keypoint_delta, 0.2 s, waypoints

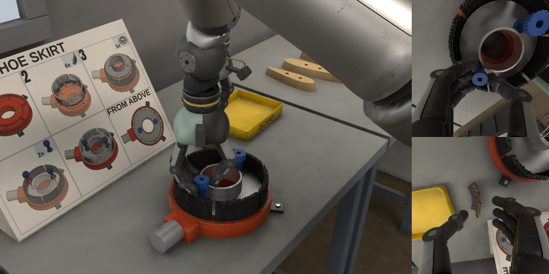R 12 496 902, -4 100 -7, -65 -8 -76, 43, tips 0 -31 145, 23 28 146, 0 30 147, -23 29 146. L -6 503 677, 0 100 1, 100 0 -5, 23, tips 0 20 145, 23 -13 145, 0 -20 147, -23 -15 145. Base. Camera 593, 0 53 85, 100 0 0

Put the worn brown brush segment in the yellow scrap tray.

R500500500504500504498499497t500499500i500500500m500500500r500500500 L500500500484499496517499504t500490497i500501500m500510497r500501500 B500500500
